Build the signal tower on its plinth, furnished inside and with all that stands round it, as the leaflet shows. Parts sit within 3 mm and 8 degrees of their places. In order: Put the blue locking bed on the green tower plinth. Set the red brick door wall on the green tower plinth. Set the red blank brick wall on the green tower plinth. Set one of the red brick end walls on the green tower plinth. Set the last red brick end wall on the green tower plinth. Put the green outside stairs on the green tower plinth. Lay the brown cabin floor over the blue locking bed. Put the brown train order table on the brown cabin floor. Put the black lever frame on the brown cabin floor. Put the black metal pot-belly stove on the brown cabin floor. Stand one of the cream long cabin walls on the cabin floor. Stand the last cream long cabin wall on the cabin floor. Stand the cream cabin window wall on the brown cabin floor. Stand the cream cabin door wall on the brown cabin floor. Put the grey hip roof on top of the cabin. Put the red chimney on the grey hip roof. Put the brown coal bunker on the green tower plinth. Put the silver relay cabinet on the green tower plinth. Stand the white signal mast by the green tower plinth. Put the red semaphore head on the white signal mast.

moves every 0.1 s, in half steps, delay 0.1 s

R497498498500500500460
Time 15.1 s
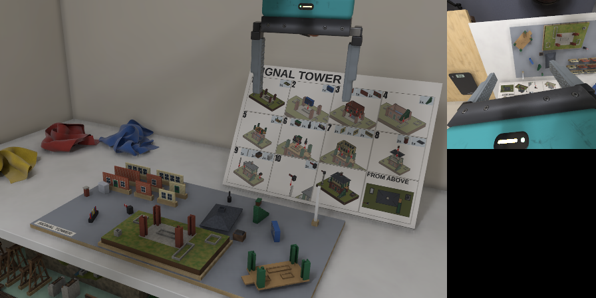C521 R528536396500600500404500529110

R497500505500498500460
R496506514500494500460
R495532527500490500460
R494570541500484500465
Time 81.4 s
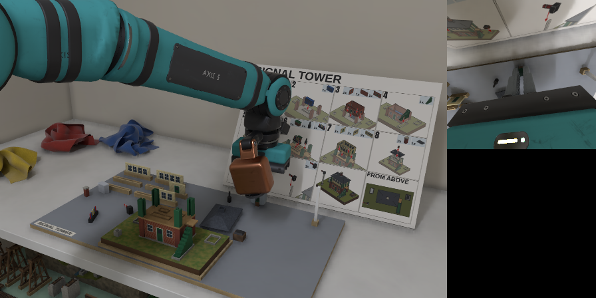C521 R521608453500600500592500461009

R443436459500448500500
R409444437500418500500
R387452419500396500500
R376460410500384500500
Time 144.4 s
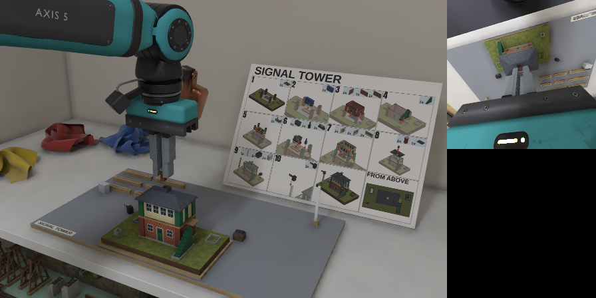C521 R477577417500600500411500545009

hold
hold
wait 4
R497500501500498500500
R497504501
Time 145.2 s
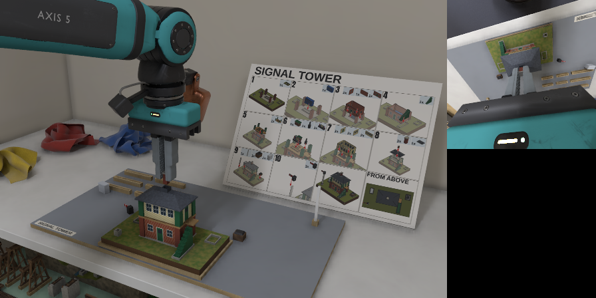C521 R478578417500600500410500545009

R497508501
R498512499
R498514499
R498514499
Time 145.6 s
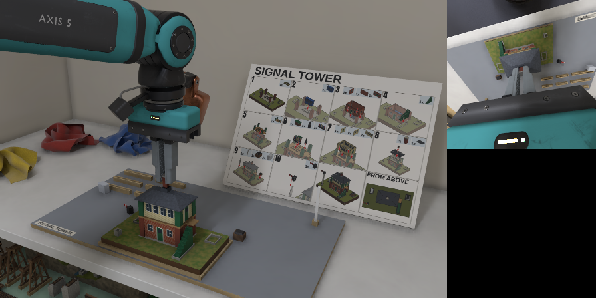C521 R477580417500600500410500544009

R498508499
hold
R499500497
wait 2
R498500499500500500519
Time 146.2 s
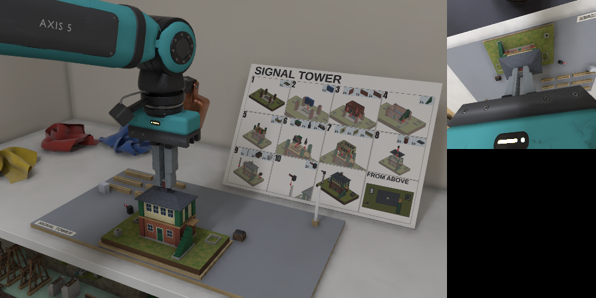C521 R477581417500600500410500544009

hold
hold
hold
R499484497
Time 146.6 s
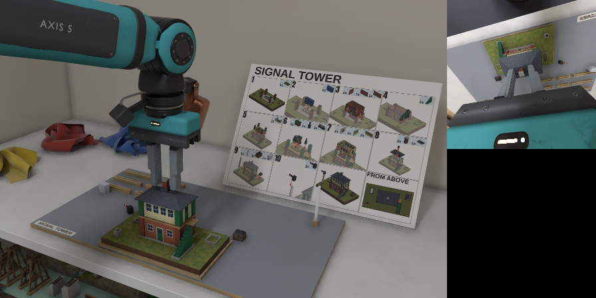C521 R477581417500600500410500544028

R501462498
R513452501497500501500
R535460504493500503500
R567490509486500508500
